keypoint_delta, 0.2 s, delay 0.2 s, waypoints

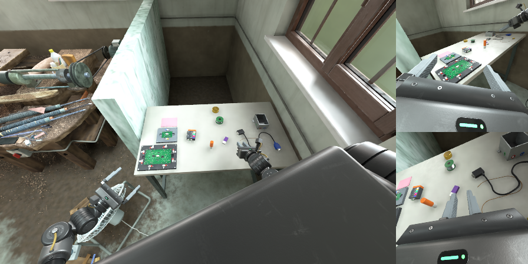R 248 738 449, -14 52 84, 99 12 8, 24. L -324 692 233, 58 7 81, 74 38 -56, 110. Base. Camera 851, 0 81 59, 100 0 0

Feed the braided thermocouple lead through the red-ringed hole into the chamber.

R485495522571538487568534456 L500500500 B500500500
